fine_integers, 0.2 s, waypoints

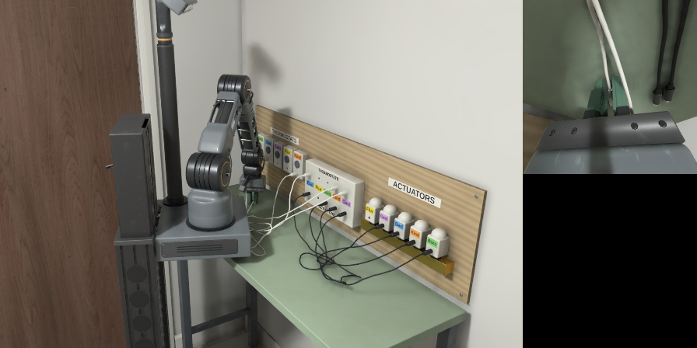R 226 379 15, 1 4 -100, -96 29 0, 11. Base. Camera 69 -1516 837, 9 93 -35, 99 -10 0
22632,37870,1458,-18588,24970,379,1148,0,0,0

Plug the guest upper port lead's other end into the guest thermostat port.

22569,37740,8634,-18594,24968,371,50,41,0,11
